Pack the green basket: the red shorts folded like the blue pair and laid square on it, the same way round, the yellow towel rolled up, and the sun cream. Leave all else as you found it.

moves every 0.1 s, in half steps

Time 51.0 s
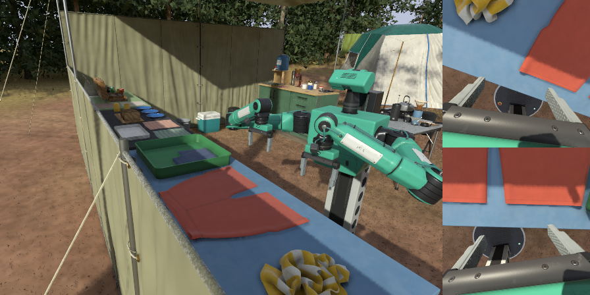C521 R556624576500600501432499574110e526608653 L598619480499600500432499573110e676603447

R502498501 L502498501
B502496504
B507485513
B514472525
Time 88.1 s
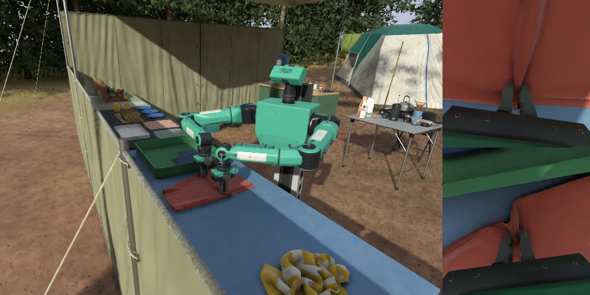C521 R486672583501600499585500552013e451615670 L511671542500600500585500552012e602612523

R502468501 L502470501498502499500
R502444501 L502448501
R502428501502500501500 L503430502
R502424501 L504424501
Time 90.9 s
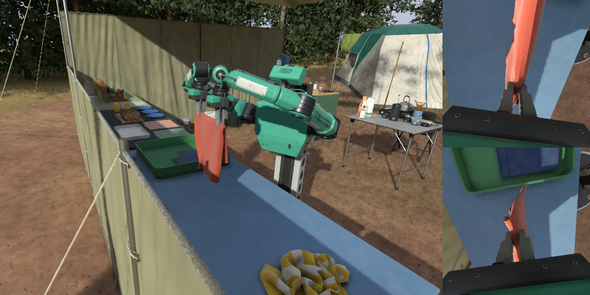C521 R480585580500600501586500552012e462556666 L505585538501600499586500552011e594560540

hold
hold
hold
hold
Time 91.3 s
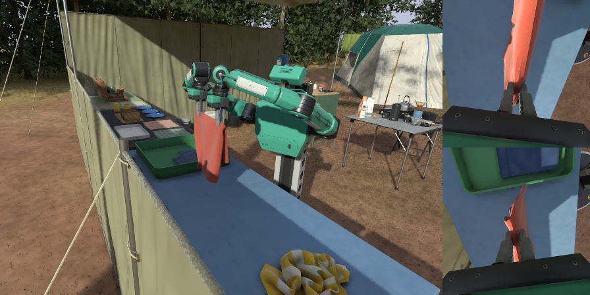C521 R480585580500600501586500552012e462556666 L505585539501600499586500552011e594560540

hold
hold
hold
hold
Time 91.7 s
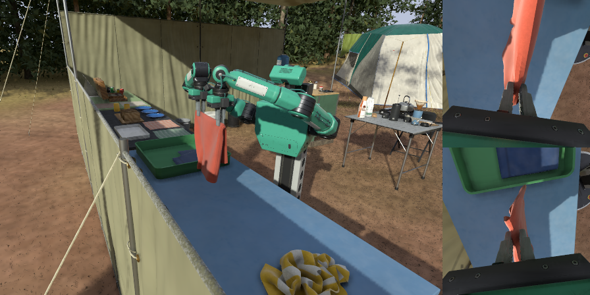C521 R480585580500600501586500552012e462556666 L505585539501600499586500552011e594560540

hold
hold
hold
hold
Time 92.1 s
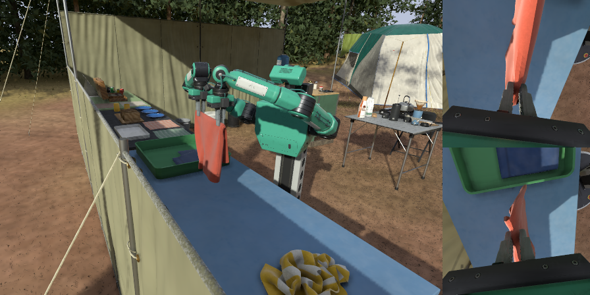C521 R480585580500600501586500552012e462556666 L505585539501600499586500552011e594560540

hold
hold
hold
hold
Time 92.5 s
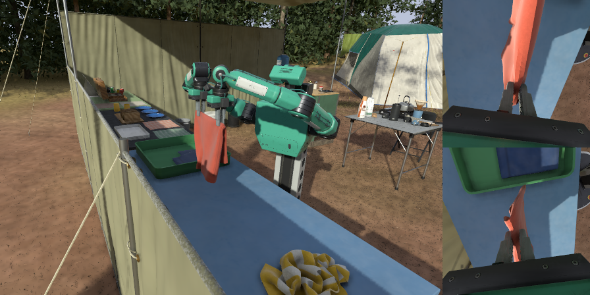C521 R480585580500600501586500552012e462556666 L505585539501600499586500552011e594560540

hold
hold
hold
hold
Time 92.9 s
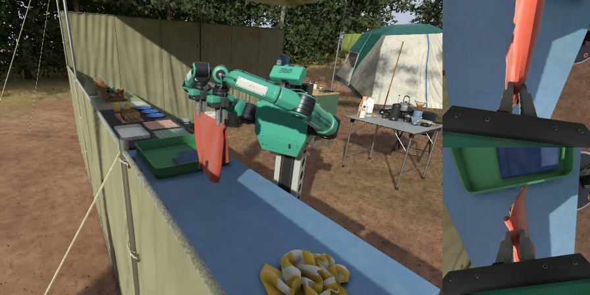C521 R480585580500600501586500552012e462556666 L505585539501600499586500552011e594560540

hold
hold
hold
hold
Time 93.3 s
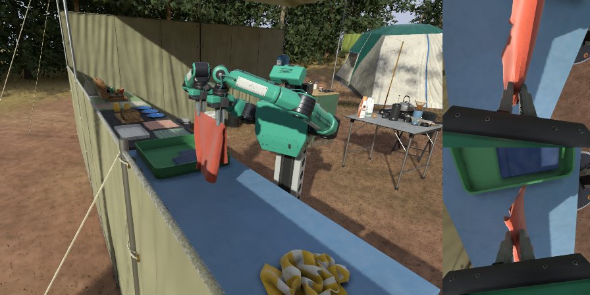C521 R480585580500600501586500552012e462556666 L505585539501600499586500552011e594560540

hold
hold
hold
hold
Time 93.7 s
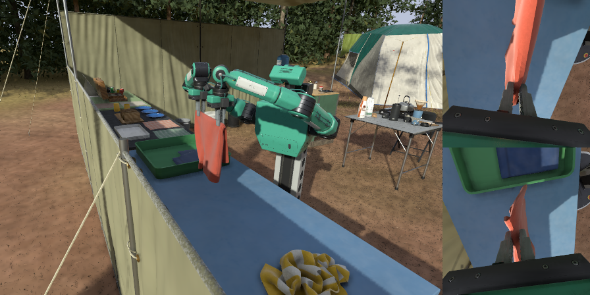C521 R480585580500600501586500552012e462556666 L505585539501600499586500552011e594560540

hold
hold
hold
hold
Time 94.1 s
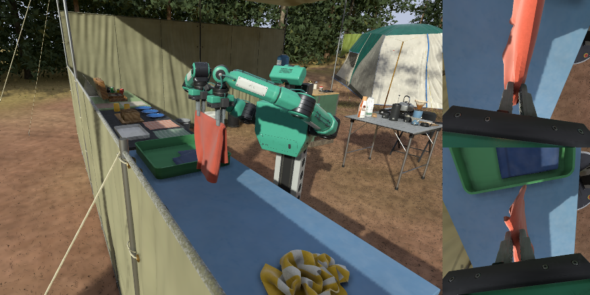C521 R480585580500600501586500552012e462556666 L505585539501600499586500552011e594560540

hold
hold
hold
hold
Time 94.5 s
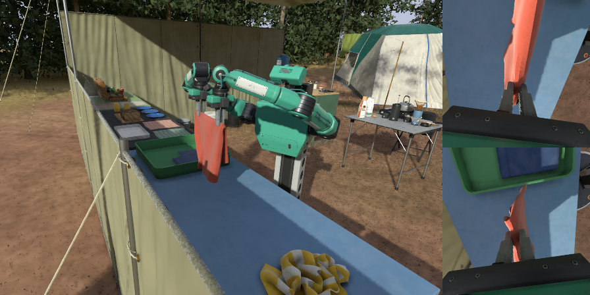C521 R480585580500600501586500552012e462556666 L505585539501600499586500552011e594560540

hold
hold
hold
B498496498
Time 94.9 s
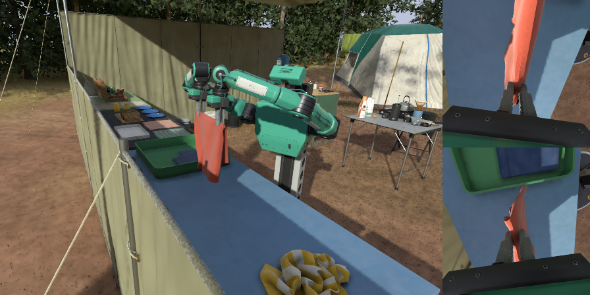C521 R480585580500600501586500552012e462556666 L505585539501600499586500552011e594560540

B494488493
B488478486
B483468479
B478459474
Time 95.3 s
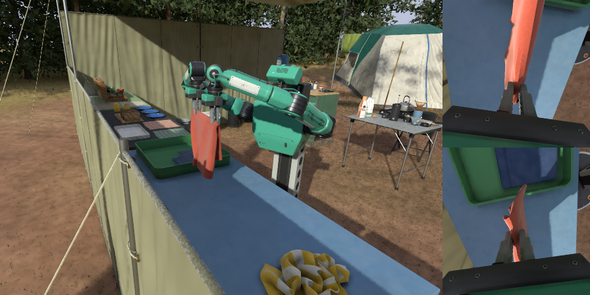C521 R473585594499600501588500548012e457556682 L496585551500600500588500548011e584560549

B474452470
B472448467
B470445465
B469444464
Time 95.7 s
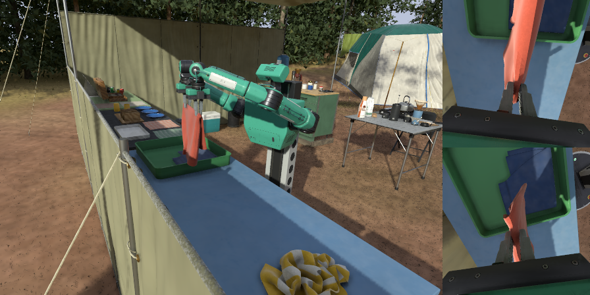C521 R455585631500600501592500539012e449556719 L475585587501600499592500539011e563560576

R506496499500500500500 B469444464
B471448466
B473452469
B479461475
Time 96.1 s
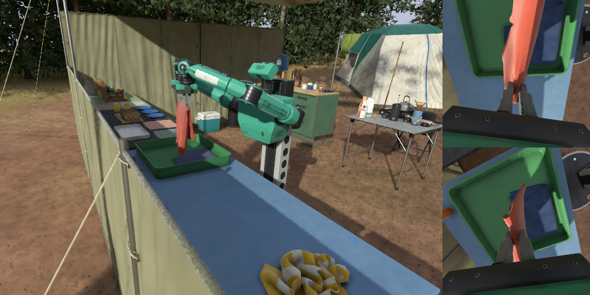C521 R442585672500600500595500530012e445556759 L456585625501600499595500530011e543560605

B484469479
B488478485
B494489493
hold
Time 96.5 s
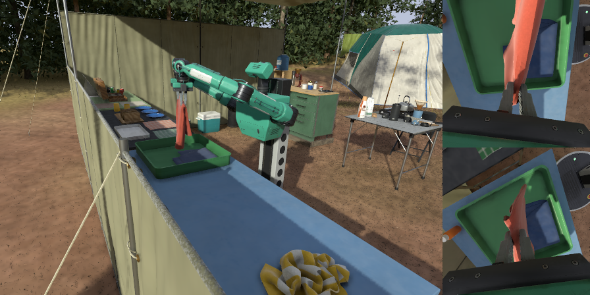C521 R437585689500600500597500525012e445556776 L450585642501600499597500525011e536560617

hold
hold
hold
hold
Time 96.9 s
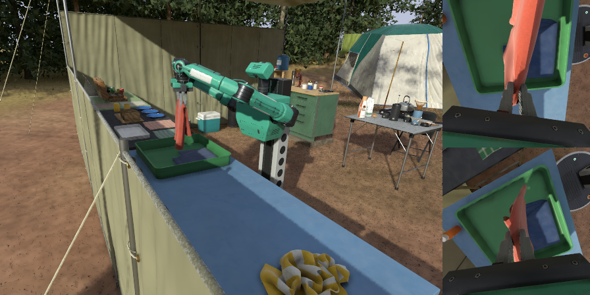C521 R438585688500600501597500525012e444556776 L450585641500600500597500525011e535560618

hold
hold
L504498498
hold
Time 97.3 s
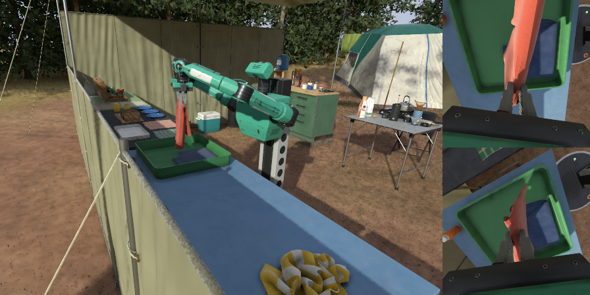C521 R438585688500600501597500525012e444556776 L450585641500600499597500525011e535560618

hold
R503498502500500500494
R503498502500500500494
R503496499500500500495
